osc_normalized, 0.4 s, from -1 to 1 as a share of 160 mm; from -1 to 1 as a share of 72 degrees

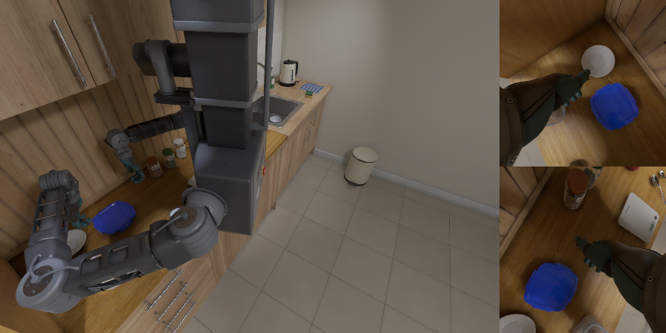R 562 -107 1090, 26 61 -75, -41 -63 -66, 0, tips 65 95 80, 23 81 105, 5 84 111, -13 78 106. L 573 84 1122, -12 -63 -77, -34 -70 63, 0, tips 65 -96 80, 23 -81 105, 5 -85 111, -13 -78 106. Base. Camera -154 534 1857, 14 -74 -66, -98 -18 0

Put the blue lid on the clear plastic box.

[0.150, 0.135, -0.295, -0.120, 0.012, 0.071, 1.00, 0.000, 0.000, 0.000, 0.000, 0.000, 0.000, 0.000, 0.000, 0.000, 0.000, 0.000, 0.000, 0.351, -0.131, -0.398, 0.108, 0.033, -0.024, 1.00, 0.000, 0.000, 0.000, 0.000, 0.000, 0.000, 0.000, 0.000, 0.000, 0.000, 0.000, 0.000, 0.000, 0.000, 0.000]
